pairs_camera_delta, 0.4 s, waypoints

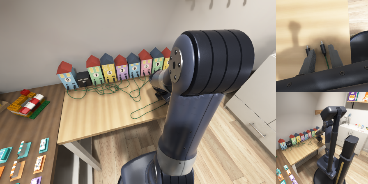R 171 46 713, 37 46 81, 47 66 -59, 32. Base. Head -16 48. Camera 601, 0 -67 -74

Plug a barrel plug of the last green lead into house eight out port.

position x=+4 y=+19 z=+20 rotation rx=+0.0 ry=-0.3 rz=-0.4 grip=-10 | base forward=+0 left=+0 turn_left=+0.0
